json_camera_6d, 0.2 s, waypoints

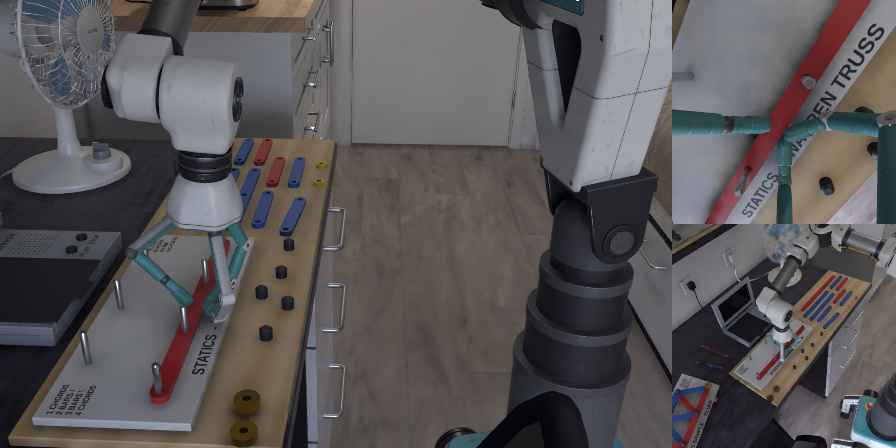R -162 119 898, -9 87 48, 100 9 1, 11, tips 0 -21 167, 3 5 167, -7 5 166. Base. Camera 513, 0 -90 -44
{"arm": {"position": [-0.162, 0.119, 0.898], "rotation": [0.041, -0.482, 0.875, 0.995, 0.095, 0.006], "gripper": 0.011, "thumb": [0.000, -0.021, 0.167], "index": [0.003, 0.005, 0.167], "middle": [-0.007, 0.005, 0.166]}, "base": [0.000, 0.000, 0.000]}

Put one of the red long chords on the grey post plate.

{"arm": {"position": [-0.162, 0.119, 0.898], "rotation": [0.040, -0.481, 0.876, 0.995, 0.095, 0.006], "gripper": 0.001, "thumb": [0.000, -0.017, 0.165], "index": [0.001, 0.002, 0.165], "middle": [-0.005, 0.003, 0.164]}, "base": [0.000, 0.000, 0.000]}
